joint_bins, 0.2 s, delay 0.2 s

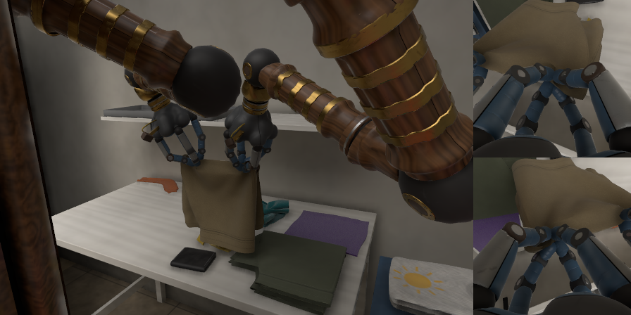R joints 52 40 -92 125 36 -88 17, 584 -11 309, 33 33 -88, 62 63 47, 8, tips 0 -13 177, 9 -2 180, 0 15 178, -10 6 172. L joints -68 62 105 128 -31 -104 -103, 583 148 308, 33 -33 -88, -63 62 -47, 2, tips 0 14 175, 13 5 178, -2 -7 177, -13 -3 174. Torso joints 568. Base. Camera -162 -383 545, 85 45 -25, 46 -89 -3

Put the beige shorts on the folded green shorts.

127 128 128 128 127 128 128 0 128 128 128 128 128 128 128 128 128 128 128 128 128 128 128 128 128 127 128 0 128 128 128 128 128 128 128 128 128 128 128 128 128 128 128 128
